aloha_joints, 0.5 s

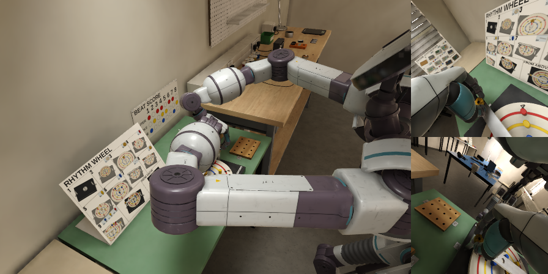R joints 118 31 -104 83 119 -105 -135, 681 -153 137, -1 -1 -100, -99 -11 1, 16, tips 21 41 152, 34 78 155, 8 76 153. L joints 123 33 -108 110 71 -106 149, 680 142 136, 0 0 -100, -29 -96 0, 16, tips 22 -41 152, 33 -77 154, 9 -79 154. Torso joints 445. Base. Camera 246 748 923, 39 -70 -60, -89 -46 -4
[2.141, 0.572, -1.891, 1.918, 1.240, -1.853, 2.607, 0.14, 0.022, -0.041, 0.152, 0.033, -0.077, 0.154, 0.009, -0.079, 0.154, 2.065, 0.550, -1.807, 1.455, 2.076, -1.826, -2.348, 0.14, 0.021, 0.041, 0.152, 0.034, 0.078, 0.155, 0.008, 0.076, 0.153, 0.445, 0.000, 0.000, 0.000]

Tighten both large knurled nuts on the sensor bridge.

[2.225, 0.759, -2.010, 2.130, 0.878, -1.403, 1.907, 0.01, 0.023, -0.060, 0.146, 0.032, -0.067, 0.152, 0.008, -0.065, 0.150, 2.040, 0.731, -1.773, 1.530, 2.237, -1.417, -1.688, 0.01, 0.023, 0.060, 0.146, 0.032, 0.065, 0.151, 0.009, 0.068, 0.151, 0.446, 0.000, 0.000, 0.000]
